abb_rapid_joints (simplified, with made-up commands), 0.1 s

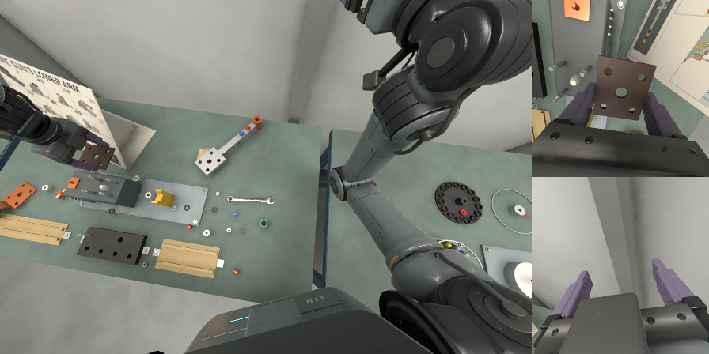R joints 45 5 -5 135 8 -98 -1, 538 -240 503, 99 0 -14, 0 -100 0, 94. L joints 125 48 -138 82 -73 25 8, 538 437 170, 0 1 -100, 93 -36 0, 71. Torso joints 410. Base. Camera 210 -11 654, 30 -7 -95, -21 -98 0
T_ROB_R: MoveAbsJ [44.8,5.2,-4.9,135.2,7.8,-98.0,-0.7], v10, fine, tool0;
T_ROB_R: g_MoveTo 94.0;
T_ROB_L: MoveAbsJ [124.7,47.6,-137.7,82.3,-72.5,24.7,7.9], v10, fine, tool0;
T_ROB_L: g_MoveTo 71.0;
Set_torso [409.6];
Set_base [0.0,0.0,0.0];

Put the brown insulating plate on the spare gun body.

T_ROB_L: MoveAbsJ [125.2,48.2,-137.7,83.2,-72.8,24.4,8.1], v40, fine, tool0;
T_ROB_L: g_MoveTo 61.0;
Set_base [0.1,0.1,0.0];
